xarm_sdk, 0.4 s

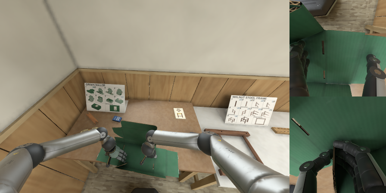R 415 -44 802, 20 -12 -97, 56 83 2, 0, tips 0 -15 145, 23 0 142, 0 1 145, -23 1 146. L 393 221 805, 0 1 -100, 17 98 1, 126, tips 0 76 145, 23 -76 146, 0 -74 147, -23 -73 147. Base. Head 0 43. Camera 137 2 1661, 73 0 -68, 0 -100 0
right.set_servo_cartesian([414.7, -43.7, 801.9, 178.9, 13.5, 145.6])
right.set_gripper_position(0)
right.move_thumb(0.0, -14.9, 144.6)
right.move_index(23.0, 0.0, 142.4)
right.move_middle(0.0, 1.3, 145.3)
right.move_ring(-23.0, 0.5, 146.0)
left.set_servo_cartesian([393.3, 221.2, 805.0, 179.2, 0.1, 170.0])
left.set_gripper_position(850)
left.move_thumb(0.0, 75.5, 145.3)
left.move_index(23.0, -76.1, 145.9)
left.move_middle(0.0, -74.0, 146.5)
left.move_ring(-23.0, -73.5, 146.7)
base.move(0.0, 0.0, 0.0)
head.move(0.1, 42.9)

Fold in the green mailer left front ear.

right.set_servo_cartesian([410.2, -49.2, 791.0, 179.8, 14.5, 146.4])
right.move_thumb(0.0, -1.5, 139.1)
right.move_index(23.0, -4.6, 143.3)
right.move_middle(0.0, -3.5, 143.1)
right.move_ring(-23.0, -4.7, 143.5)
left.set_servo_cartesian([407.5, 279.8, 813.8, 179.5, 1.4, 170.1])
left.move_thumb(0.0, 75.7, 145.2)
left.move_index(23.0, -74.0, 146.3)
left.move_middle(0.0, -74.0, 147.3)
left.move_ring(-23.0, -74.3, 146.7)
base.move(0.1, 0.1, 0.0)
